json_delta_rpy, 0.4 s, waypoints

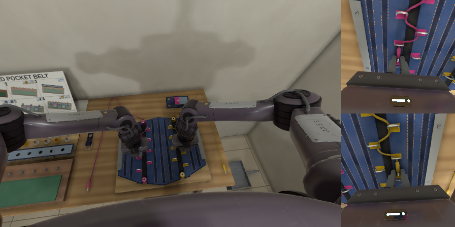R 405 -104 870, 0 0 -100, 1 -100 0, 14. L 404 114 871, 0 0 -100, 0 -100 0, 10. Base. Camera 128 -8 1590, 56 -7 -82, -12 -99 0

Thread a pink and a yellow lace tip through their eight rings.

{"right": {"position": {"x": 6.2, "y": 0.5, "z": 0.2}, "rotation": {"roll": 0.0, "pitch": -0.1, "yaw": 0.0}, "grip": 0.21}, "left": {"position": {"x": 5.2, "y": -0.5, "z": 0.3}, "grip": 0.16}, "base": {"forward": 0.1, "left": -0.1, "turn_left": 0.0}}
